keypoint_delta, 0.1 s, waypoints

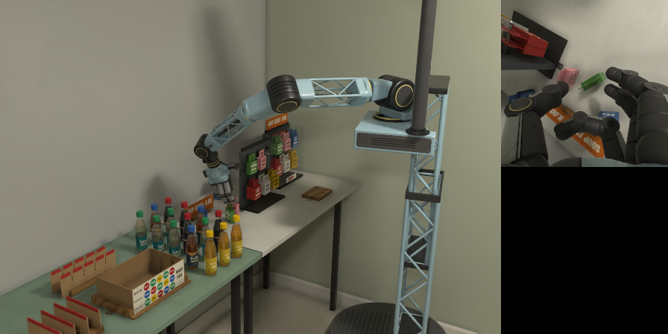R -98 957 2511, 33 89 31, -10 36 -93, 60, tips 0 -39 176, 30 43 178, 0 45 178, -30 -26 119. Base. Camera 1901, 0 31 95, 100 0 0

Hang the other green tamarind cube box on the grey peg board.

R492504497477496517500501508t500500500i500500500m500500500r500500500 B501500500
